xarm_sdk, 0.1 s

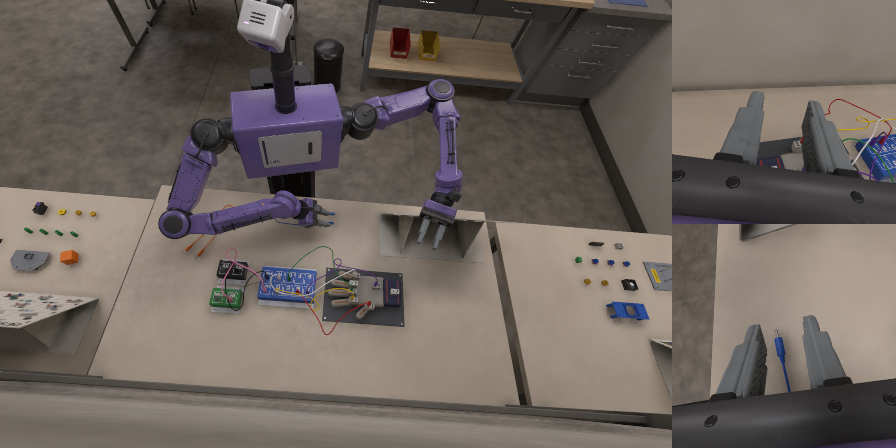R 272 98 906, 0 73 -69, 97 -18 -18, 35. L 514 351 1118, 81 -54 -24, -55 -83 0, 36. Base. Camera 837 -43 1960, -45 14 -88, 20 98 6
right.set_servo_cartesian([272.2, 98.1, 905.9, -165.3, -44.8, 69.3])
right.set_gripper_position(312)
left.set_servo_cartesian([513.9, 351.3, 1118.1, -179.4, -76.0, -34.2])
left.set_gripper_position(327)
base.move(0.0, 0.0, 0.0)

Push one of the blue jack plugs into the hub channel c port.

right.set_servo_cartesian([246.0, 113.2, 871.9, -176.5, -50.7, 80.5])
left.set_servo_cartesian([513.8, 351.1, 1118.1, -179.4, -76.0, -34.2])
